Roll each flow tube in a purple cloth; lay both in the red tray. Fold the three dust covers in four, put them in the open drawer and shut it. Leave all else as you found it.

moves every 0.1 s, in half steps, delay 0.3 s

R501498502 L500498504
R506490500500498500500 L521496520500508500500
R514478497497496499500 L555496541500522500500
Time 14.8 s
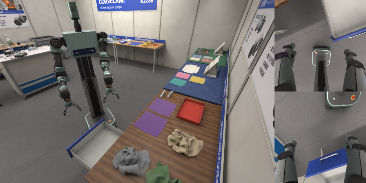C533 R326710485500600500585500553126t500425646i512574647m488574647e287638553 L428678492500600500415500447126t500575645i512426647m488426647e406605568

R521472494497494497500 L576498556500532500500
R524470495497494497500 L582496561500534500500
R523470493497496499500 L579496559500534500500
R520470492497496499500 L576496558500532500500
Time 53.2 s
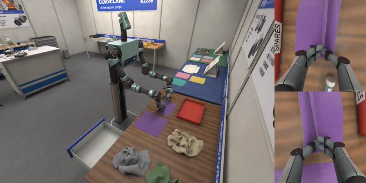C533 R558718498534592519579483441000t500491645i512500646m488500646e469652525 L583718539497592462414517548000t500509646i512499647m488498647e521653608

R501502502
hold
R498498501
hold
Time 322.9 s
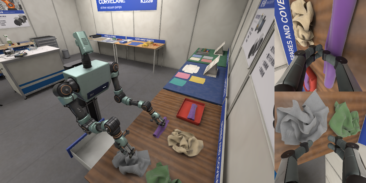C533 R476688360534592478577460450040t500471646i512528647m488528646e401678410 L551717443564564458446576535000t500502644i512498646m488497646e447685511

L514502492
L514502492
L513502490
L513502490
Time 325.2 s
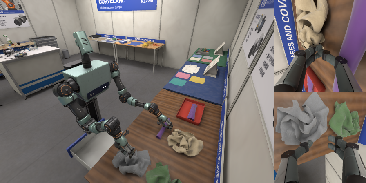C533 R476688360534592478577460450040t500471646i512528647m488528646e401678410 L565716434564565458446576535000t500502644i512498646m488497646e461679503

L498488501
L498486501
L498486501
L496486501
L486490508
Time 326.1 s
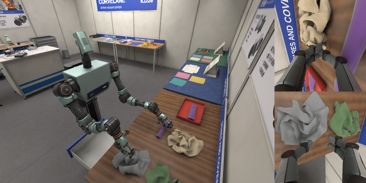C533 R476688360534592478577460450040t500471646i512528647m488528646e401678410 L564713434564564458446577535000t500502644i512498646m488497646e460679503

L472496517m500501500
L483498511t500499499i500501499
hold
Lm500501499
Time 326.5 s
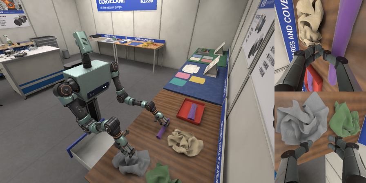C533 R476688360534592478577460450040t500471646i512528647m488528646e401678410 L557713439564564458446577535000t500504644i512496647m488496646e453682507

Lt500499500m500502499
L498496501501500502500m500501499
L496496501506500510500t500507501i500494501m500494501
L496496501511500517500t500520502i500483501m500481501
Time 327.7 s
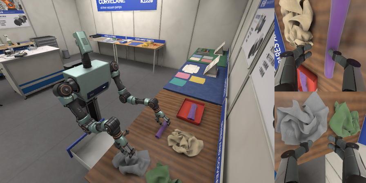C533 R476688360534591478577460450040t500471646i512528647m488528646e401678410 L554712441544585471429553546045t500531645i512469646m488469646e462678502

L497496503513500523500t500502501
L497494503513500523500t500497501
L498496501515500522500t500495500
L497498499515500522500t500496500
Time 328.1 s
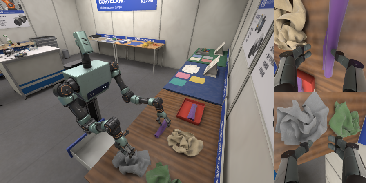C533 R476688360534592478577460450040t500471646i512528647m488528646e401678410 L553713441529594482421534552053t500538645i512468647m488468646e470672496

L496496500515500522500
L496496501512500521500t500499500
L497496503507500512500
hold
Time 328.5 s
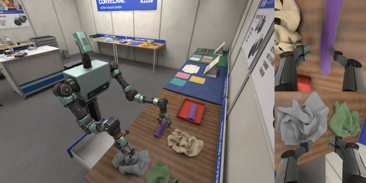C533 R476688360534592478577460450040t500471646i512528647m488528646e401678410 L553713441512599493417514554049t500534645i512468647m488468646e479664491

hold
L498498501
hold
L498498501
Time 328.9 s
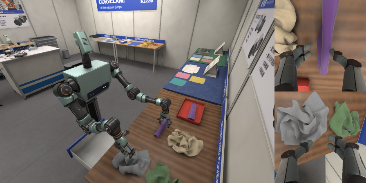C533 R476688360534592478577460450040t500471646i512528647m488528646e401678410 L552712442504600497416505555048t500534645i512468647m488468646e484658488

L491506505501500502500
L483512511503500503500
L479516512503500503500
L481516512501500504500
L488516507
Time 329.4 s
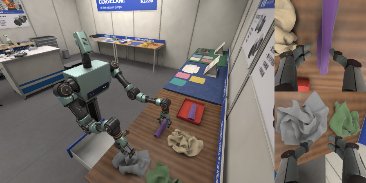C533 R476688360534592478577460450040t500471646i512528647m488528646e401678410 L552713442504600497416504555048t500534645i512468647m488468646e484658488

L495516504
L496516501
L498516501
L498516501
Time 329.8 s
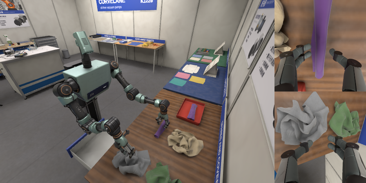C533 R476688360534592478577460450040t500471646i512528647m488528646e401678410 L548717444501600499416502555048t500534645i512468647m488468646e482661490

L499514503
L499506503
hold
hold
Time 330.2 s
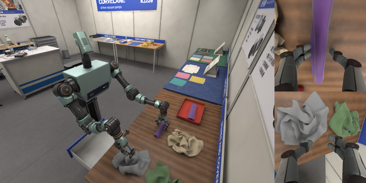C533 R476688360534592478577460450040t500471646i512528647m488528646e401678410 L548721444501600499416501555048t500534645i512468647m488468646e482661490

L496498501
Lt500496500i500504500m500504500
Lt500495500i500505500m500505500
Lt500495500i500505500
Lt500495500i500505500m500505500
Lt500495500i500505500m500505500
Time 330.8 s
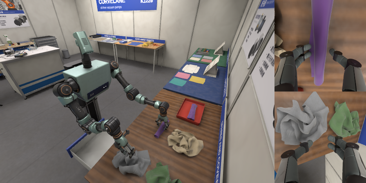C533 R476688360534592478577460450040t500471646i512528647m488528646e401678410 L548722444501600499416502555047t500533645i512469647m488469646e481661490

Lt500495500i500505500
Lt500495500i500505500m500504500
Lt500495500i500505500m500504500
Lt500495500i500505500m500504500
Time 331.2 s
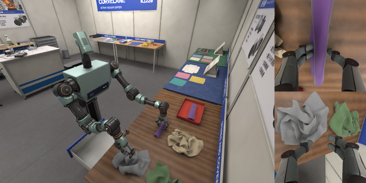C533 R476688360534592478577460450040t500471646i512528647m488528646e401678410 L548722444501600499416502555034t500526645i512475647m488475646e481661490

Lt500494500i500506500m500505500
Lt500498499i500507499m500505500
Li500508499m500506500
Li500508499m500507500
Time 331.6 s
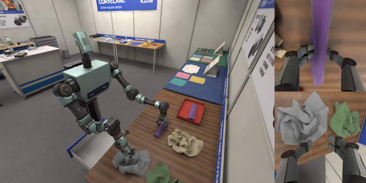C533 R476688360534592478577460450040t500471646i512528647m488528646e401678410 L548722444501600499416502555028t500523646i512478647m488478647e481661490

Lt500497499i500508499m500507499
Lt500497499i500508499m500508499
Lt500497499i500509499m500508499
Lt500497499i500504499m500508499
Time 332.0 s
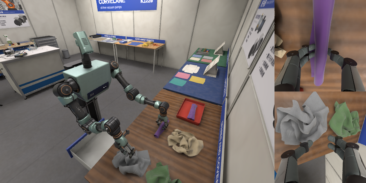C533 R476688360534592478577460450040t500471646i512528647m488528646e401678410 L548722444501600499416502555027t500525646i512481648m488481648e481661490

Lt500494498i500506497m500505498
Lt500488497i500509496m500508496
Lt500483495i500513495m500512495
Lt500482494i500513495
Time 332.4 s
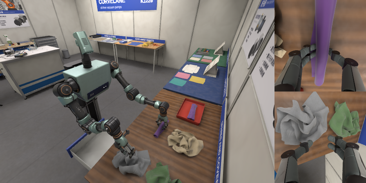C533 R476688360534592478577460450040t500471646i512528647m488528646e401678410 L548722444501600499416502555027t500528647i512484648m488484648e481661490

Li500513495
hold
hold
hold
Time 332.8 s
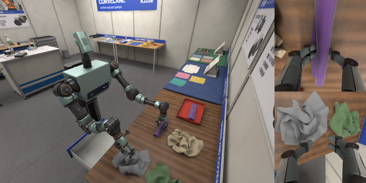C533 R476688360534592478577460450040t500471646i512528647m488528646e401678410 L548722444501600499416502555026t500528646i512485647m488484647e481661490

hold
L498496501
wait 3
L498490501
L498486501
L500484500
L500484500
L500482500
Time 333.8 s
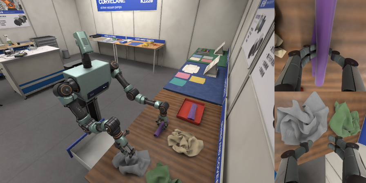C533 R476688360534592478577460450040t500471646i512528647m488528646e401678410 L548722444501600499416501555026t500527646i512485647m488484647e481661490

L498482501
L500474500499500498500
L500468500
L500464500499500498500t500483495
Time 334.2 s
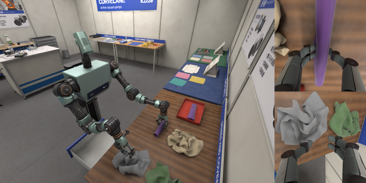C533 R476688360534592478577460450040t500471646i512528647m488528646e401678410 L549719444501600499416502555026t500527646i512485647m488484647e482661490

L502462499499500496500
L502462499
L499464498499500498500
L499464498497500497500
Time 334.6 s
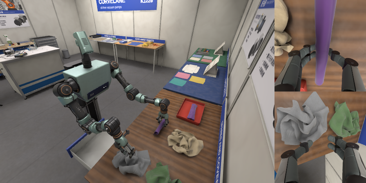C533 R476688360534592478577460450040t500471646i512528647m488528646e401678410 L549713444502600498416503555025t500527646i512485647m488484647e482661489

L502464499
L503464501499500498500
L502462499499500496500
L499462498
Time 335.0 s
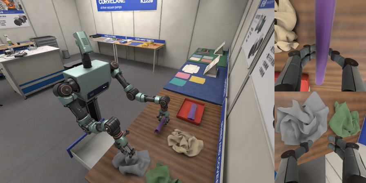C533 R476688360534592478577460450040t500471646i512528647m488528646e401678410 L550705443505600497416506555025t500527646i512485647m488484647e482660489

L499466498499500498500
L500478500
hold
hold
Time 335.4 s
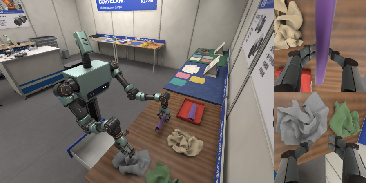C533 R476688360534592478577460450040t500471646i512528647m488528646e401678410 L551698443507600496417508555025t500527646i512485647m488484647e483659489

hold
hold
hold
hold
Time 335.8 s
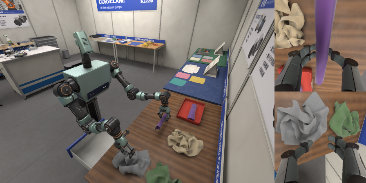C533 R476688360534592478577460450040t500471646i512528647m488528646e401678410 L551695442507600496417508555025t500527646i512485647m488484647e483658488

hold
hold
hold
B500501500
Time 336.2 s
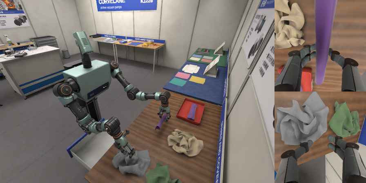C533 R476688360534592478577460450040t500471646i512528647m488528646e401678410 L551695442507600496417508555025t500527646i512485647m488484647e483658488

B501502500
B501503500
B501504500
B502505500
B502505500
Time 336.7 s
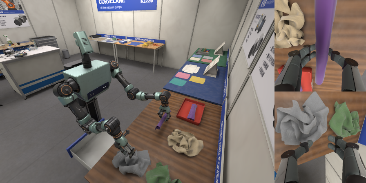C533 R476688360534592478577460450040t500471646i512528647m488528646e402678411 L551695443507600496417508555025t500527646i512485647m488484647e483658488

B502506500
B502507500
B503508500
B503508500
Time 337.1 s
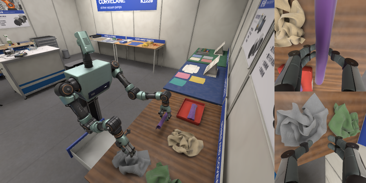C533 R478688362534592478577460450040t500471646i512528647m488528646e403678412 L553695444507600496417508555025t500527646i512485647m488484647e485658490

B503509500
B503509500
L496496501 B503510500
B503510500
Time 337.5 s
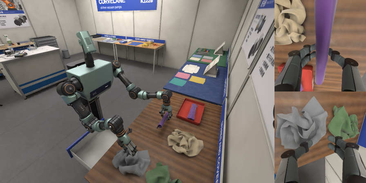C533 R481688364534592478577460450040t500471646i512528647m488528646e406678414 L556695446507600496417508555025t500527646i512485647m488484647e488658492

B504510500
B504510500
B503510500
B503510500
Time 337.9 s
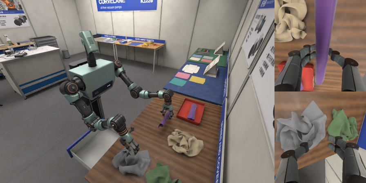C533 R484688367534592478577460450040t500471646i512528647m488528646e410678417 L559695449507600496417508555025t500527646i512485647m488484647e491659495

B503510500
B503509500
B503509500
B503508500
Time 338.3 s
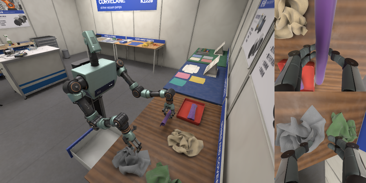C533 R488688369534592478577460450040t500471646i512528647m488528646e413678420 L563695452507600496417508555025t500527646i512485647m488484647e495659498

B503508499
B503507500
B502507500
B502506500
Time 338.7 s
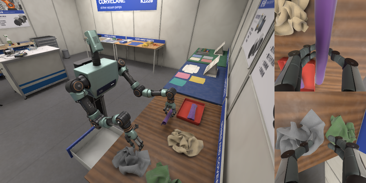C533 R491688372534592478577460450040t500471646i512528647m488528646e417678422 L566695454507600496417508555025t500527646i512485647m488484647e498659500

B502505500
B502504500
B501503500
B501503500
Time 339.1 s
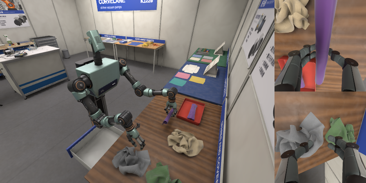C533 R494688374534592478577460450040t500471646i512528647m488528646e419678424 L568695456507600496417508555025t500527646i512485647m488484647e501659502

hold
hold
hold
B500501500
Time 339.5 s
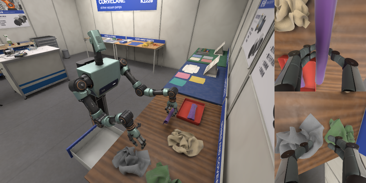C533 R495688375534592478577460450040t500471646i512528647m488528646e421678425 L570695457507600496417508555025t500527646i512485647m488484647e502659503

B501503500
B501504500
B501504500
B502505500
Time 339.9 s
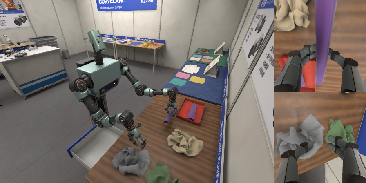C533 R495688375534592478577460450040t500471646i512528647m488528646e421678425 L570695457507600496417508555025t500527646i512485647m488484647e502659503

B502506500
B502507500
B502507500
B503508500
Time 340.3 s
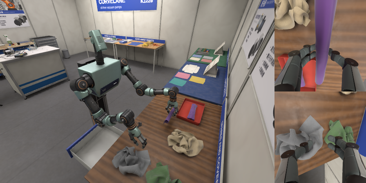C533 R497688376534592478577460450040t500471646i512528647m488528646e422678427 L572695459507600496417508555025t500527646i512485647m488484647e504659504

B503508500
B503509500
B503509500
B504510499
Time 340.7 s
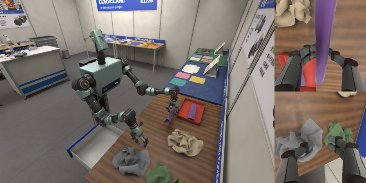C533 R500688378534592478577460450040t500471646i512528647m488528646e425678429 L574695461507600496417508555025t500527646i512485647m488484647e507659506

B504510500
B503510500
B503510500
B503510500
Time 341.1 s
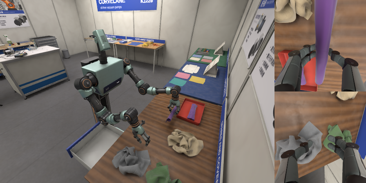C533 R503688381534592478577460450040t500471646i512528647m488528646e428678431 L578695463507600496417508555025t500527646i512485647m488484647e510659509

B503510500
B503509500
B503509500
B503509500
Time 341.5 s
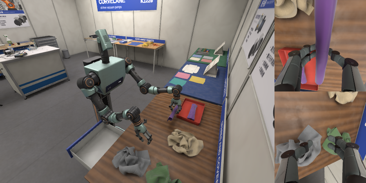C533 R507688384534592478577460450040t500471646i512528647m488528646e432678434 L581695466507600496417508555025t500527646i512485647m488484647e514659512

B503508500
B503508500
B503507500
B502506500
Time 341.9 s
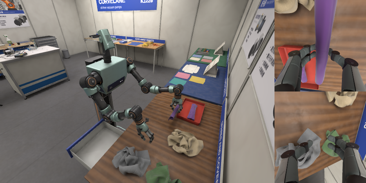C533 R510688386534592478577460450040t500471646i512528647m488528646e435678437 L585695469507600496417508555025t500527646i512485647m488484647e517659515

B502505500
B502505500
B501504500
B501503500
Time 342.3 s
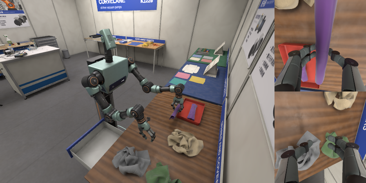C533 R513688389534592478577460450040t500471646i512528647m488528646e438678439 L587695471507600496417508555025t500527646i512485647m488484647e520659516

hold
hold
B501504500
B505515499
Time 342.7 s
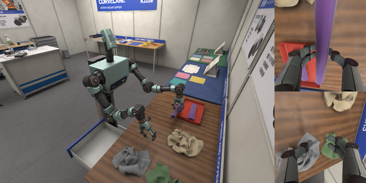C533 R514688390534592478577460450040t500471646i512528647m488528646e439678440 L589695472507600496417508555025t500527646i512485647m488484647e521659518

B510529499
L507502508498500501500 B514541500
B517550500
B518555500
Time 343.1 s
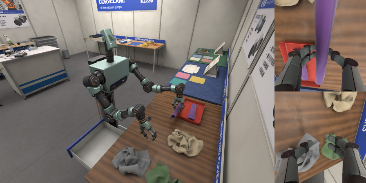C533 R515688390534591479577460450040t500471646i512528647m488528646e442678442 L590695473507600496417508555025t500527646i512485647m488484647e523659519

B518554500
B517551500
B514541499
B511531499
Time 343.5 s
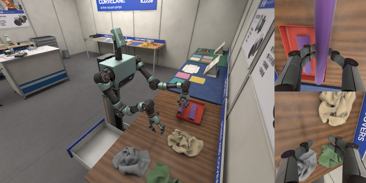C533 R534688405534592478577460450040t500471646i512528647m488528646e459678455 L609696487507600495417508555025t500527646i512485647m488484647e541658533

B507518500
hold
hold
hold
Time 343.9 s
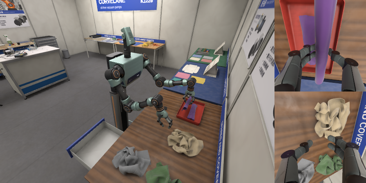C533 R550688417534592478577460450040t500471646i512528647m488528646e474678467 L625696499507600495417508555025t500527646i512485647m488484647e557659545

hold
hold
hold
hold
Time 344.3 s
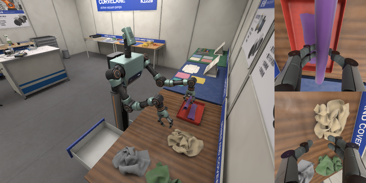C533 R550688417534591478577460450040t500471646i512528647m488528646e476678468 L625695499507600495417508555025t500527646i512485647m488484647e558659546

hold
hold
hold
hold
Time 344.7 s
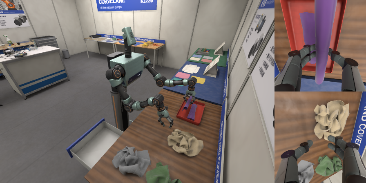C533 R551688418534592478577460450040t500471646i512528647m488528646e476678468 L626696500507600495417508555025t500527646i512485647m488484647e558659546

L504508500499500498500
L511518500499500496500
L513522499496500495500
L513522499496500495500
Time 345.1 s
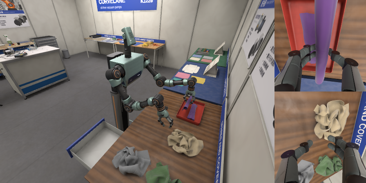C533 R550688418534592478577460450040t500471646i512528647m488528646e476678468 L626696500507600495417509555025t500527646i512485647m488484647e558659546

L513522499
L513522499499500496500
L513522499498500494500
L511522500496498495500
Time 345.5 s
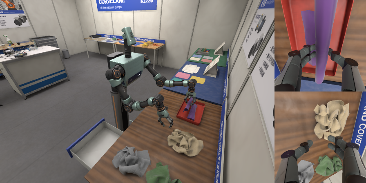C533 R550688418534592478577460450040t500471646i512528647m488528646e476678468 L629700499510599493417512555025t500527646i512485647m488484647e558659547

L505518502
L499512503500500500500
L496510501
L498510501
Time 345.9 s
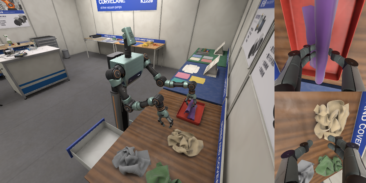C533 R550688418534592478577460450040t500471646i512528647m488528646e476678468 L632706498513599492417515554025t500527646i512485647m488484647e559659548

L496510501501500502500
L497510503
L493508505503500501500
L488508507
